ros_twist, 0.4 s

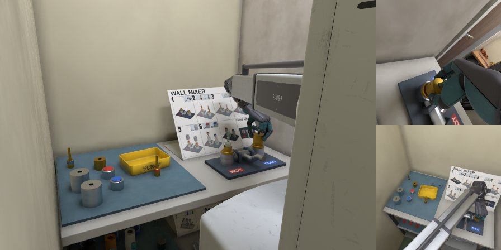R 651 -317 101, 1 0 -100, -81 -58 -1, 36, tips 15 21 122, 24 72 123, 7 73 123, -9 31 78, -18 32 70. Base. Camera -147 353 433, 88 -39 -28, -40 -92 2

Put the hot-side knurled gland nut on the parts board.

twist: {linear: {x: 0.001, y: 0.001, z: 0.000}, angular: {x: -0.01, y: 0.00, z: 1.27}}
gripper: {position: 0.018}
thumb: {thumb_x: 0.002, thumb_y: 0.032, thumb_z: -0.011}
index: {index_x: -0.003, index_y: -0.028, index_z: -0.005}
middle: {middle_x: -0.003, middle_y: -0.025, middle_z: -0.007}
ring: {ring_x: 0.000, ring_y: -0.001, ring_z: -0.007}
little: {little_x: 0.003, little_y: -0.003, little_z: -0.012}
cmd_vel: {linear: {x: 0.000, y: 0.000}, angular: {z: 0.000}}
